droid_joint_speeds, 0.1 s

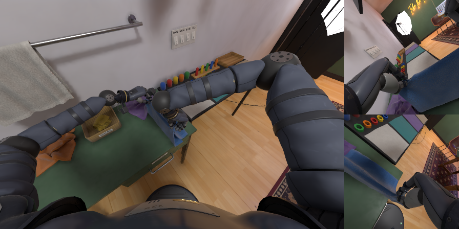R joints 98 10 -109 108 80 -91 150, 430 -6 976, -15 19 -97, 60 -77 -24, 0, tips 13 37 124, 21 51 126, 5 52 126, -12 46 119, -28 49 109. L joints 51 50 -63 94 96 -25 -34, 605 133 976, 30 -38 -87, -53 69 -49, 0, tips 16 -36 125, 22 -50 126, 4 -50 125, -12 -47 119, -27 -49 109. Torso joints 753. Base. Head 0 52. Camera 125 0 1457, 62 0 -79, 0 -100 0

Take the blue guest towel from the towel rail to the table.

[-0.03, -0.26, -0.11, -0.04, 0.02, 0.08, 0.23, 1.00, 0.000, 0.000, 0.000, 0.000, 0.000, 0.000, 0.000, 0.000, 0.000, 0.000, 0.000, 0.000, 0.000, 0.000, 0.000, -0.22, 0.19, 0.08, 0.12, 0.19, 0.05, -0.28, 1.00, 0.000, 0.000, 0.000, 0.000, 0.000, 0.000, 0.000, 0.000, 0.000, 0.000, 0.000, 0.000, 0.000, 0.000, 0.000, -0.028, 0.000, 0.000, 0.00, 0.00, 0.00]
